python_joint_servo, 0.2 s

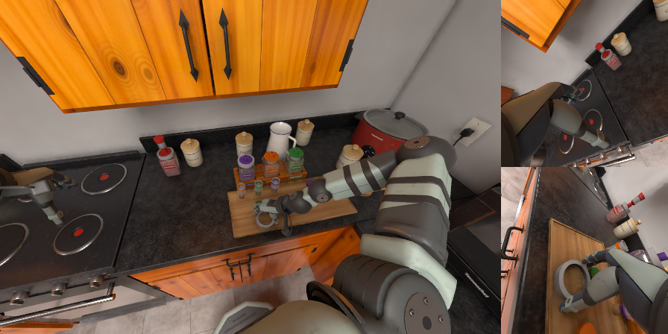R joints 121 64 19 130 9 23 -84, 390 -230 34, 1 0 -100, 83 56 1, 76, tips 12 -6 104, 20 81 105, 5 85 105, -8 34 55. L joints 170 35 31 119 48 -16 -18, 471 230 351, 0 0 -100, -100 0 0, 81, tips 13 10 103, 18 -89 104, 3 -89 105, -11 -90 102. Torso joints 825. Base. Camera 125 -35 668, 62 -29 -73, -43 -90 0
right.servo_j([2.118, 1.109, 0.327, 2.272, 0.159, 0.400, -1.473])
right.gripper.move(0.076)
right.move_thumb(0.012, -0.006, 0.104)
right.move_index(0.020, 0.081, 0.105)
right.move_middle(0.005, 0.085, 0.105)
right.move_ring(-0.008, 0.034, 0.055)
left.servo_j([2.962, 0.611, 0.533, 2.071, 0.830, -0.282, -0.323])
left.gripper.move(0.081)
left.move_thumb(0.013, 0.010, 0.103)
left.move_index(0.018, -0.089, 0.104)
left.move_middle(0.003, -0.089, 0.105)
left.move_ring(-0.011, -0.090, 0.102)
torso.move(0.825)
base.move(0.000, 0.000, 0.000)

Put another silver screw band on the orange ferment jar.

right.servo_j([2.077, 1.101, 0.333, 2.259, 0.124, 0.410, -1.494])
right.gripper.move(0.067)
right.move_thumb(0.012, -0.001, 0.104)
right.move_index(0.020, 0.076, 0.105)
right.move_middle(0.005, 0.080, 0.105)
left.servo_j([2.964, 0.611, 0.533, 2.072, 0.831, -0.282, -0.322])
